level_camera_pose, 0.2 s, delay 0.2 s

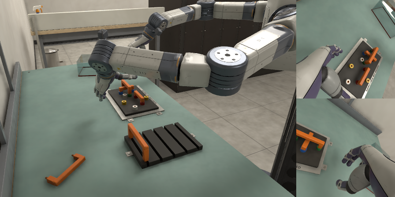R -63 360 1118, -4 100 -1, -98 -4 -17, 44, tips 15 17 124, 23 76 126, 6 76 125, -10 40 66, -22 39 60. L -108 336 795, 54 57 62, 83 -48 -28, 96, tips 15 26 115, 21 -120 115, 4 -120 117, -12 -121 113, -29 -117 92. Base. Camera 470, 0 44 90, 100 1 0
R484590530496600499402496483044t500500500i500500500m500500500r500500500l500500500 L473584449554557562583452472096t500500500i500500500m500500500r500500500l500500500 B500500500

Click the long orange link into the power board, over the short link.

L462591422523580556587458524096m500500499l500499500
